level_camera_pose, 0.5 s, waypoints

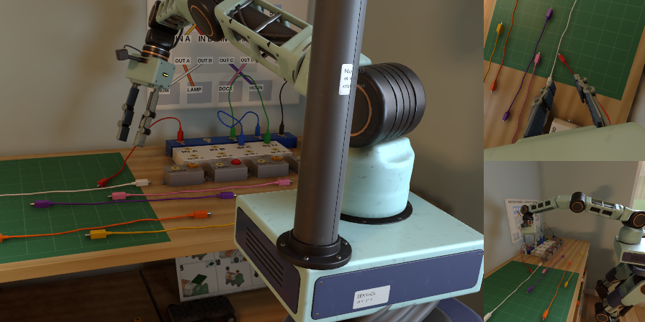R -233 397 1256, -23 92 -30, -79 0 61, 46. Base. Camera 501, 2 34 94, 100 -6 0
R442599564477592470421500561046 B500500500

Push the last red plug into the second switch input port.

R433608555449568448428500570046
